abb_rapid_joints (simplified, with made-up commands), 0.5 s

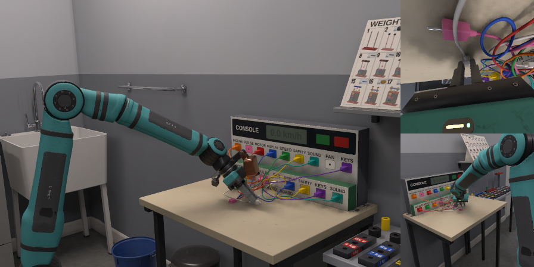R joints 2 8 111 -48 37 75, 798 -130 25, 48 -46 -74, 69 72 0, 15. Camera 67 -1405 531, 38 91 -18, 92 -39 -4
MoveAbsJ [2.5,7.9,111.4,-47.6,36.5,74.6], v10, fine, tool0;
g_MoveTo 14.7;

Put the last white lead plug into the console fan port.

MoveAbsJ [2.1,8.0,112.7,-54.1,35.3,80.8], v60, fine, tool0;
g_MoveTo 29.7;
